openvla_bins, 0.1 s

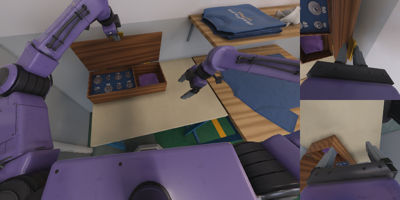R 171 -61 528, -36 41 84, 0 90 -43, 94. L -174 -337 528, 1 -8 100, -18 -98 -8, 24. Base. Head -6 60. Camera 607, 0 -50 -87

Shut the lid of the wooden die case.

128 128 128 128 128 128 255 129 130 127 128 128 128 64 128 128 128 128 128
